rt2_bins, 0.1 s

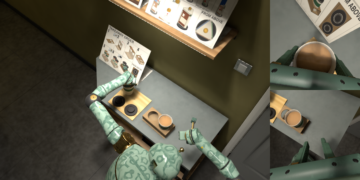R 489 96 225, 26 37 -89, 82 -58 0, 36. L 479 674 92, 25 33 -91, 80 -60 0, 95. Base. Camera -121 -254 1615, 33 46 -82, 81 -59 -1

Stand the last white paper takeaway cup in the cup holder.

0 128 128 128 128 128 128 171 128 128 128 128 128 128 68 128 128 128
